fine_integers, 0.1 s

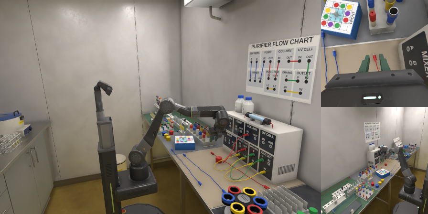R 594 -162 117, 2 50 -87, 100 -5 0, 29. Base. Camera -112 -1289 683, 26 94 -23, 96 -28 -4
59408,-16177,11682,-19774,-18838,-5311,2869,0,0,0

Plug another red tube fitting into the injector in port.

59365,-16105,8248,-19787,-18924,-5223,2869,-3,3,1
